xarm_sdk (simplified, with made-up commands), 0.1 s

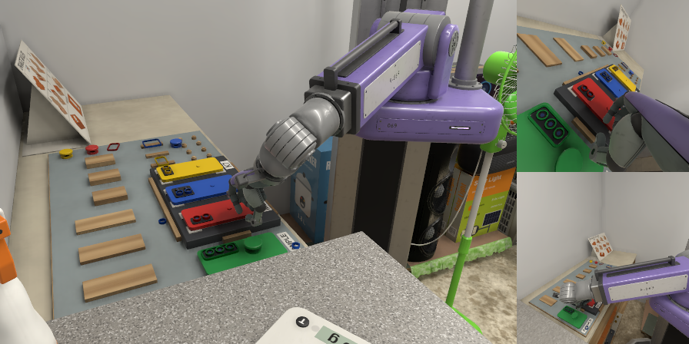R 378 -350 56, 0 -1 -100, -76 -64 1, 6, tips 17 30 104, 18 65 105, 6 36 86, -9 31 78, -18 32 70. Base. Camera 1094 -257 526, -89 -8 -45, -9 100 0
arm.set_servo_cartesian([378.0, -350.4, 56.0, 179.6, -0.6, -49.9])
arm.set_gripper_position(51)
arm.move_thumb(17.5, 30.0, 104.5)
arm.move_index(17.9, 65.2, 105.3)
arm.move_middle(6.0, 35.9, 86.3)
arm.move_ring(-9.1, 31.4, 78.3)
arm.move_little(-18.0, 32.0, 69.7)
base.move(0.0, 0.0, 0.0)

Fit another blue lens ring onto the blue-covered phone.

arm.set_servo_cartesian([393.1, -294.6, 53.5, 179.9, -0.1, -55.4])
arm.set_gripper_position(48)
arm.move_thumb(17.4, 30.1, 104.5)
arm.move_index(17.9, 65.1, 105.2)
arm.move_middle(5.7, 36.3, 87.0)
arm.move_ring(-9.2, 31.2, 77.6)
arm.move_little(-17.8, 32.3, 70.6)
base.move(0.1, 0.0, 0.0)
